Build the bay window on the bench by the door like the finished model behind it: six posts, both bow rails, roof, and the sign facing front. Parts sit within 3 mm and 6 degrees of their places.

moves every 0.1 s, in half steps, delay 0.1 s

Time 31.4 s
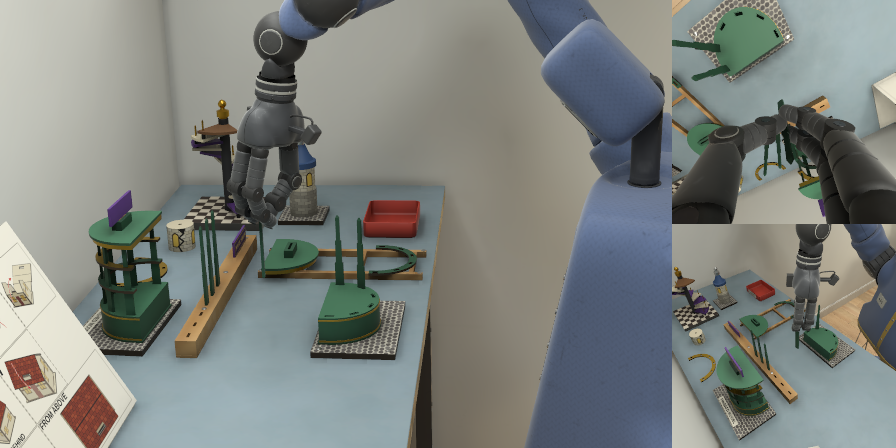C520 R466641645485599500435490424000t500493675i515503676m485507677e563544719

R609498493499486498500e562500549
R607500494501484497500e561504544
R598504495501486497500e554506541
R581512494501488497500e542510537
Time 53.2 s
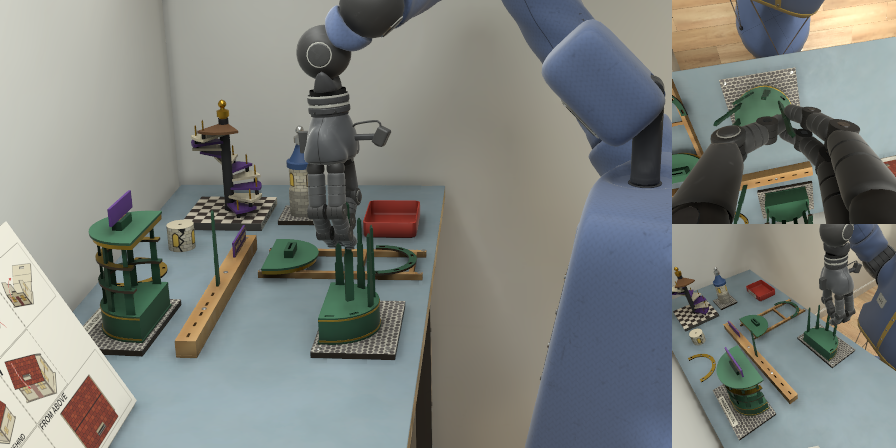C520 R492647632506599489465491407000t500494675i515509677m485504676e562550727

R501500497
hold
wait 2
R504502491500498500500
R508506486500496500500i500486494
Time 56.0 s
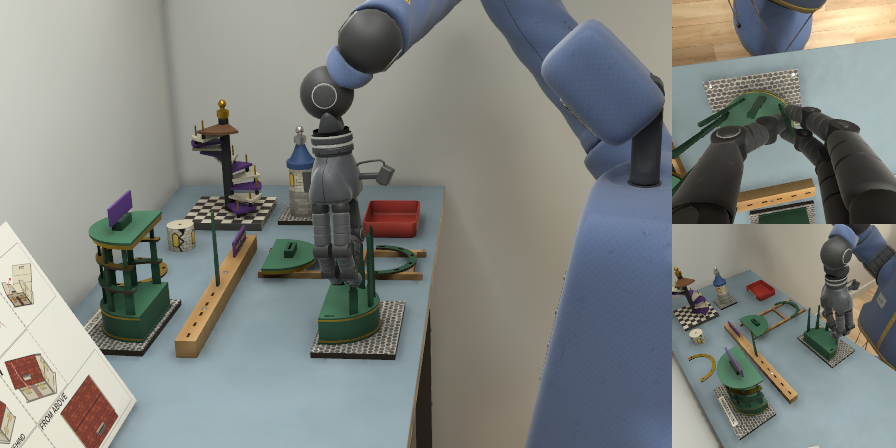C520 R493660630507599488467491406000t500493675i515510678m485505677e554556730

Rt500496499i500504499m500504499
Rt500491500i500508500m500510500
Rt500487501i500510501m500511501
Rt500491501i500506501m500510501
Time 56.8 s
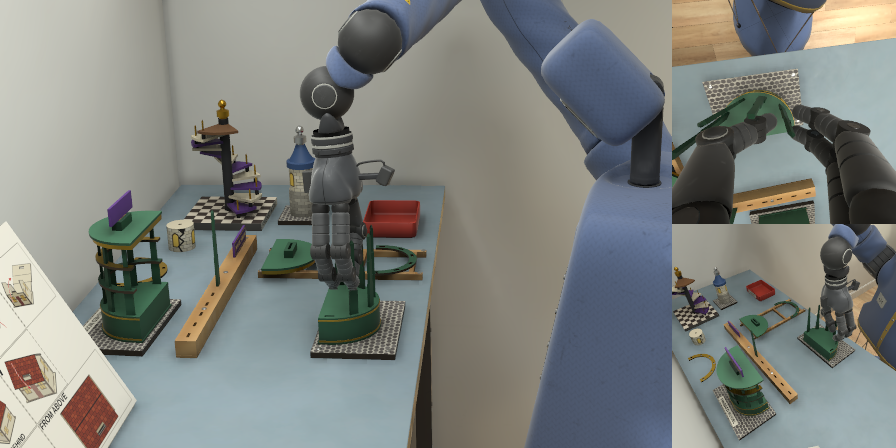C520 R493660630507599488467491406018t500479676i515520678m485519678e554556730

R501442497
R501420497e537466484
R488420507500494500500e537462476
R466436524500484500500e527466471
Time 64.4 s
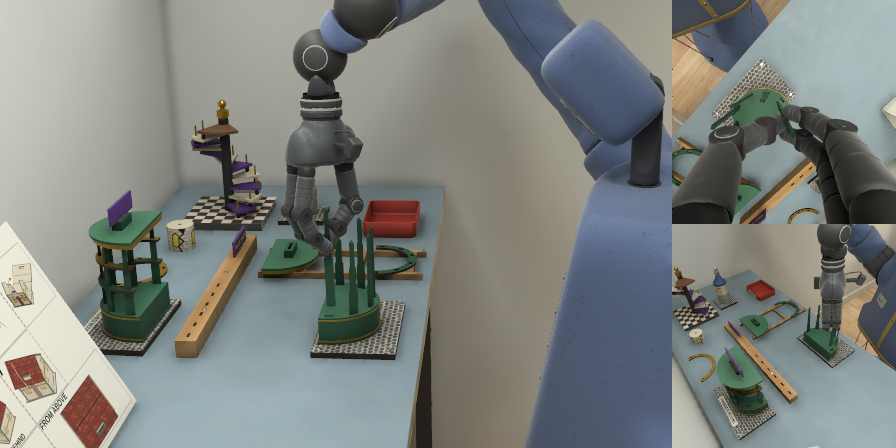C520 R485647631498599486417491445000t500493674i515507677m485504675e555558733

R498508489499500503500
R498508489
R500510493
R502512496t500512495i500484492
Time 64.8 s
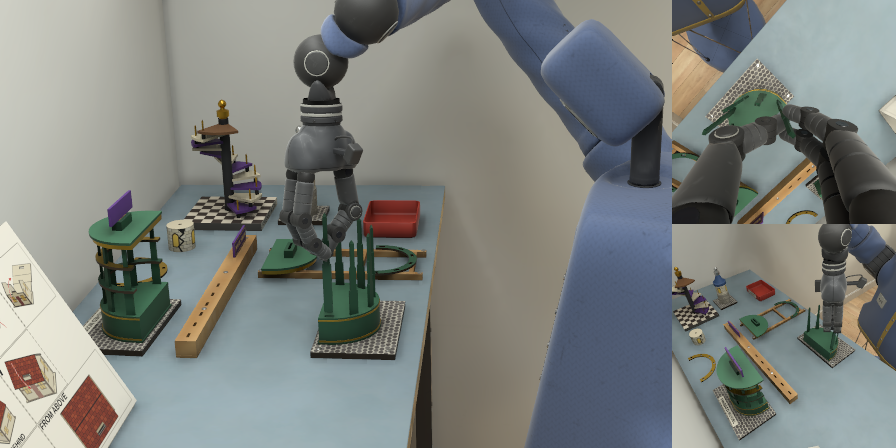C520 R485649630497599485417489445000t500493674i515507677m485504675e553559733

R502514499
R501512497
hold
R501500497
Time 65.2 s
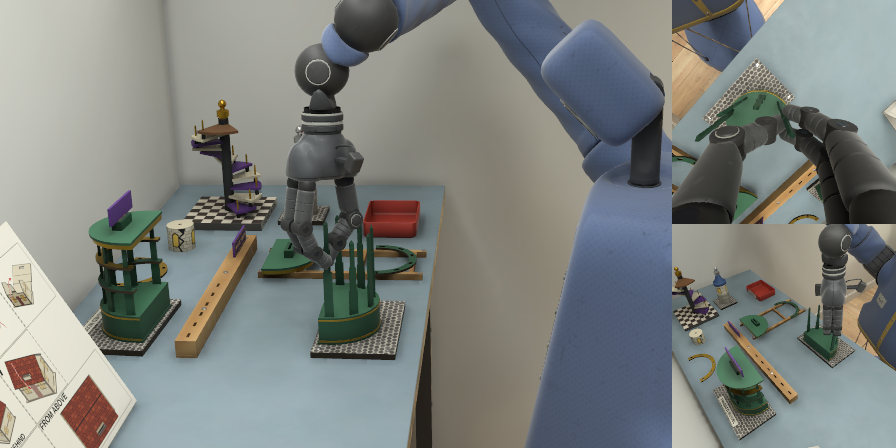C520 R485653630497599485417489445000t500493675i515507677m485504675e552561734

hold
hold
hold
R501514497
R501530497
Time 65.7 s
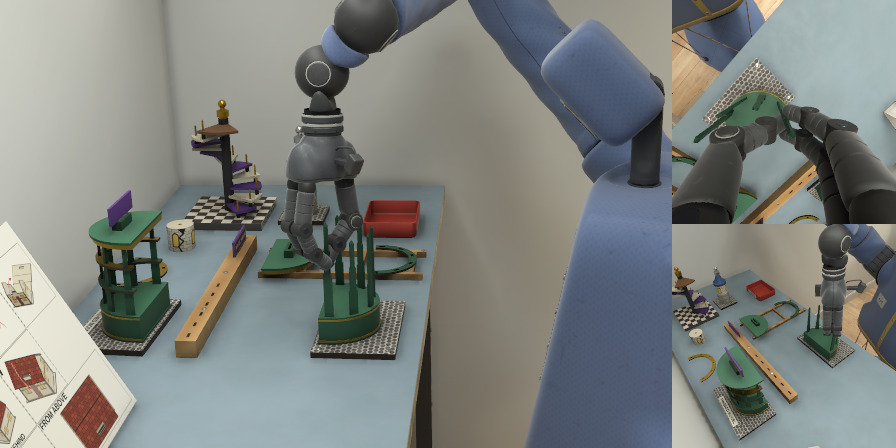C520 R485653630497599485417489445000t500493675i515507677m485504675e552561734

R499536498500498500500
R501530497e491514508
R501516497
hold
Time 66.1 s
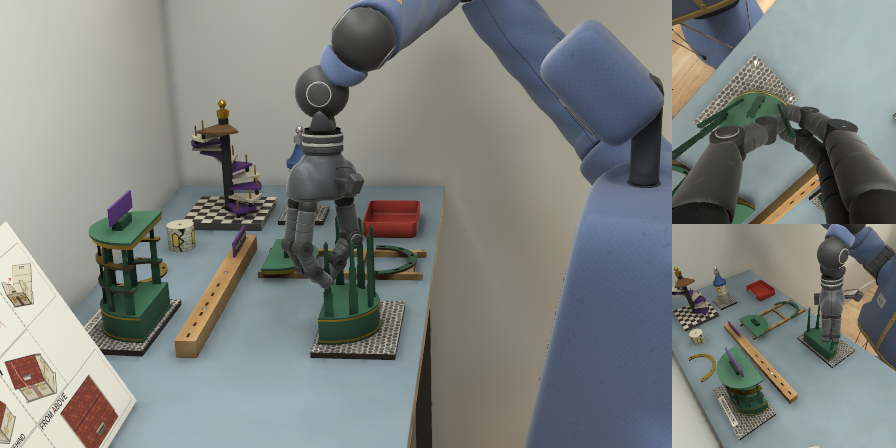C520 R485660630497599485418489444000t500493675i515507677m485504675e549564735

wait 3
Rt500506497i500491496m500496498
Rt500501500i500499500m500499500
Rt500498500i500501500m500502500
Rt500497500i500503500m500503500
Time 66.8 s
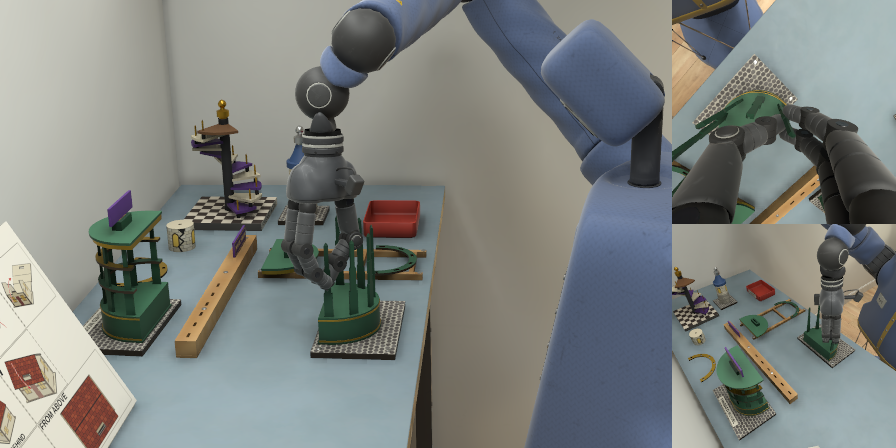C520 R485660630497599485418489444000t500493675i515508678m485504676e549565735

Rt500496500i500503500m500504500
Rt500491501i500508500m500509501
Rt500484501i500515500m500515502
Rt500487501i500512500m500514502
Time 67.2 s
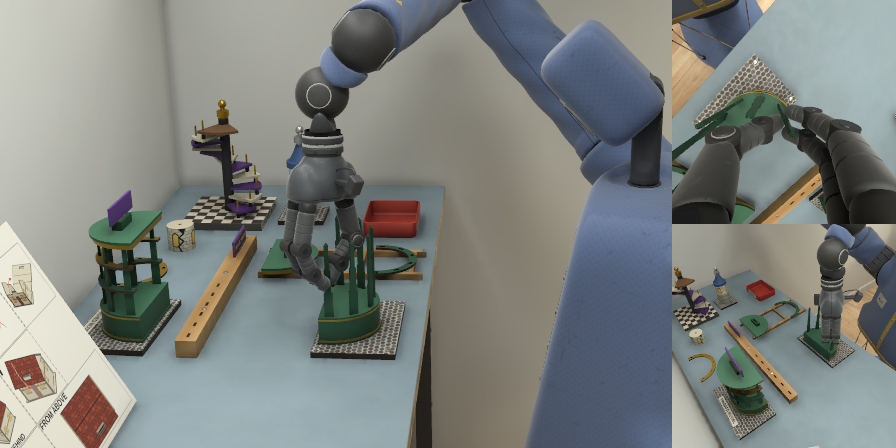C520 R484661630497599485418489444001t500488675i515512678m485509676e549565735

hold
hold
R501486497m500502500
R501466497
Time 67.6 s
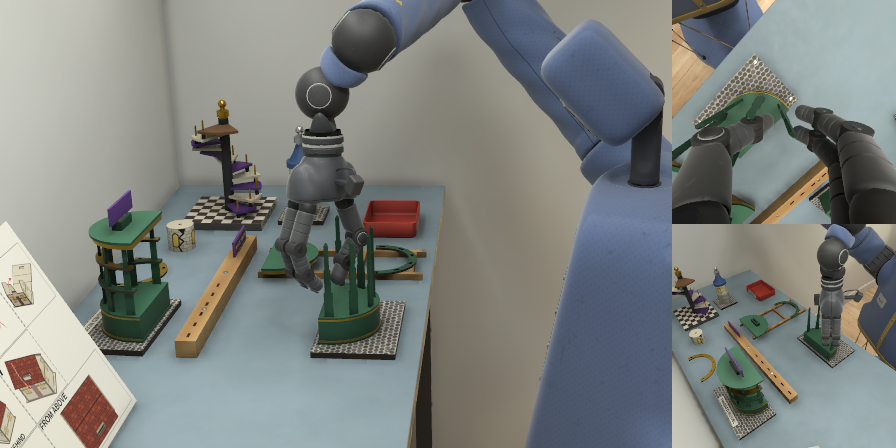C520 R485660630497599485418489444026t500475676i515524678m485523678e549565735

R502442496
R502420496e534464486
R506416506500494500500e542460488
R513430520500482500500e547468499
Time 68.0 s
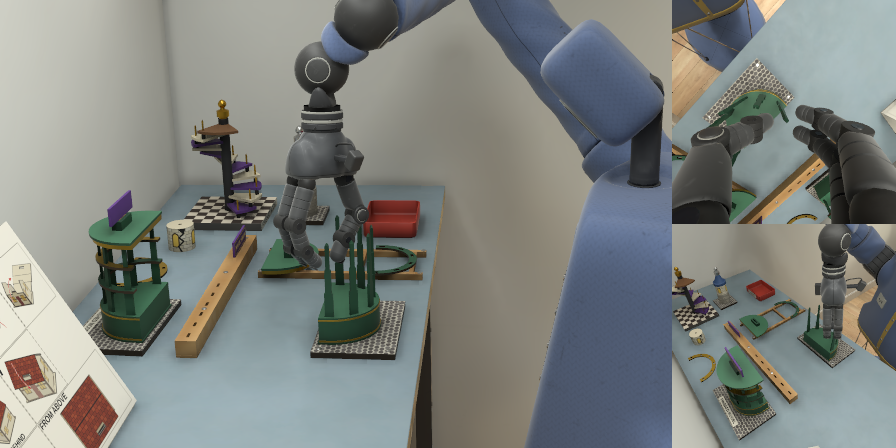C520 R485649630497599485418489444027t500475676i515524678m485524678e553559733

R518456532503472501500
R520480539503466501500
R521496541503464501500
R522500543503464501500
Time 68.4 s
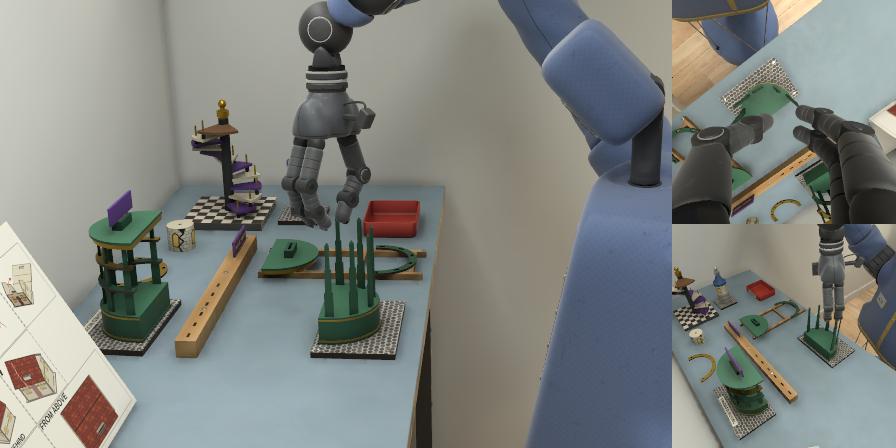C520 R488638636499599485430489430027t500475676i515524678m485524678e563554734

R524498542501464502500
R524498542501464502500e540494518
R522498543503466501500e540490510
R521498541503464501500e537492510
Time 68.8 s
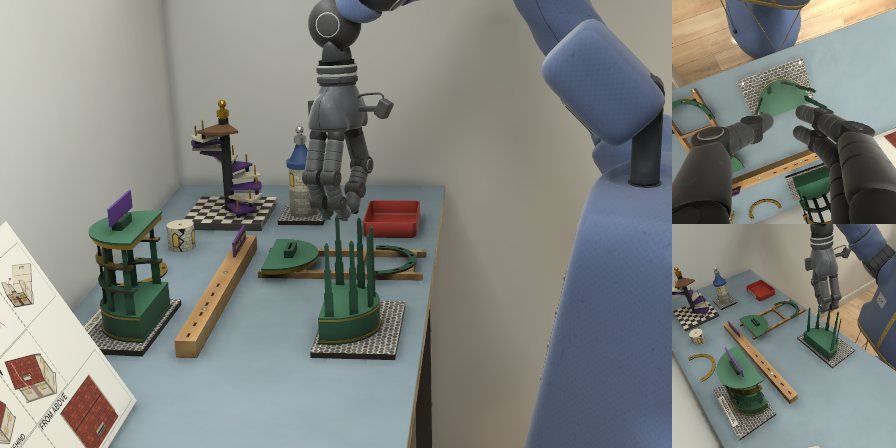C520 R493639647501599486452488413027t500475676i515524678m485524678e572553739

R522500543503464501500
R522498543503464501500
R523498540503464501500e543484501
R523498540503464501500e556470488
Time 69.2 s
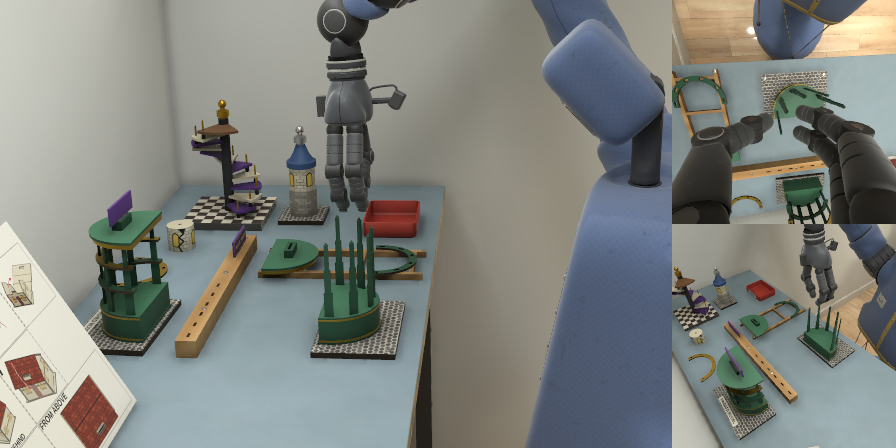C520 R498639657504599488478489403027t500475676i515524678m485524678e580552742

R523498540504464502500e556472488
R524502542504464502500e546484497
R521506541503464501500e535494504
R519510538501464502500e530498507
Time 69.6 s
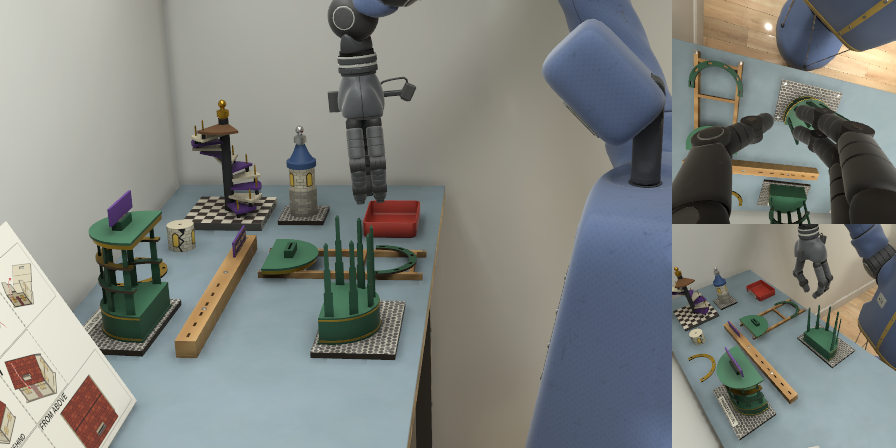C520 R503639667506599491506490401027t500475676i515524678m485524678e591547740

R520514535501464502500
R520516535501464502500
R518522532501466502500
R518526532501464502500
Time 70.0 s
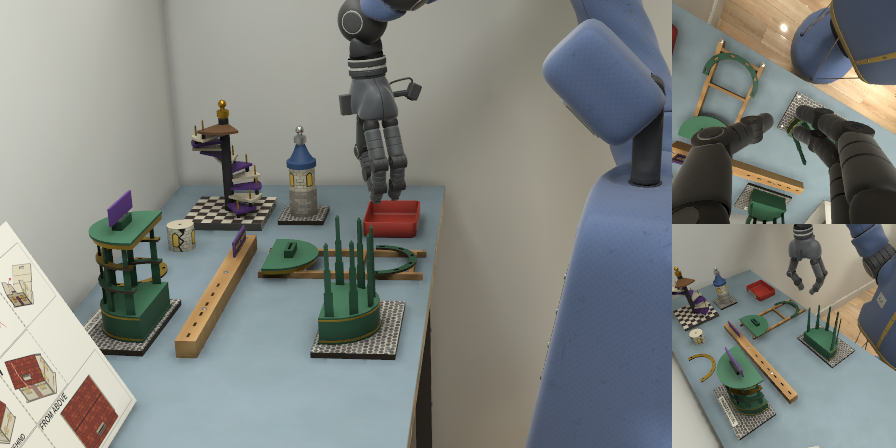C520 R507642676507599492533490406027t500475676i515524678m485524678e598547743

R516530530501464502500e519506512
R516532530501464502500
R517532527501464502500
R517534527501464502500
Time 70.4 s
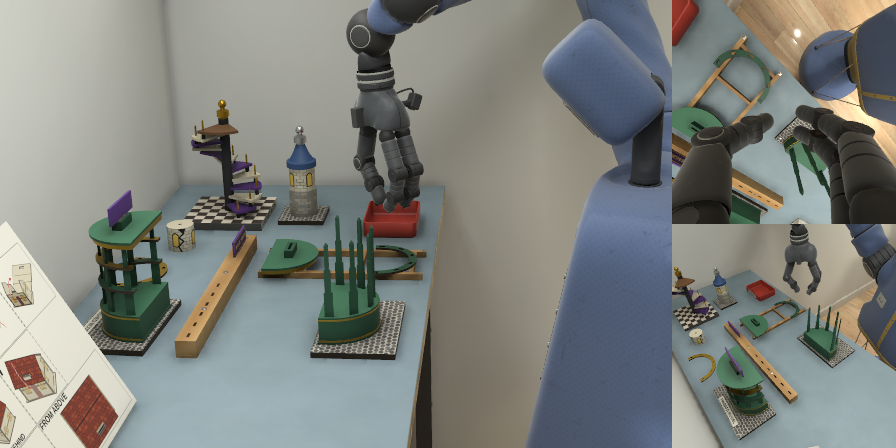C520 R511649683508600494557491419027t500475676i515524678m485524678e601549746

R515534528501464502500
R515536528501464502500e509528532
R515534528499464503500
R516534530499464503500
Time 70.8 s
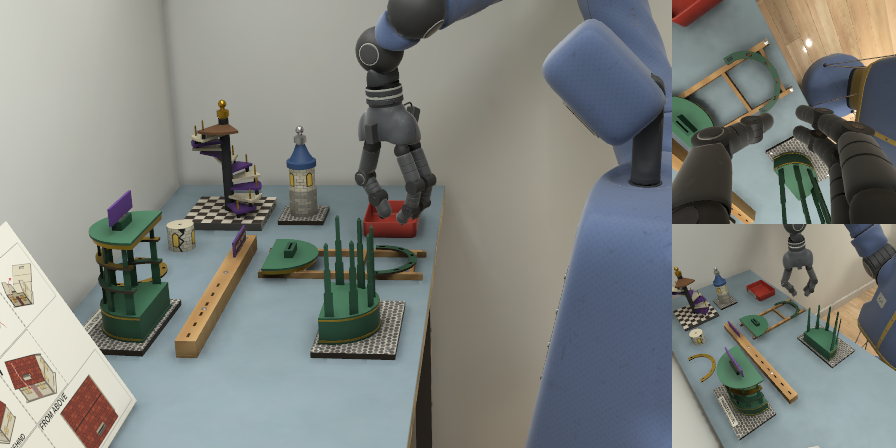C520 R514657690508600496578492438027t500475676i515524678m485524678e603553750

R517534527501464502500
R517534527501464502500
R515534528501464502500e516516518
R515532528501466502500e519516519
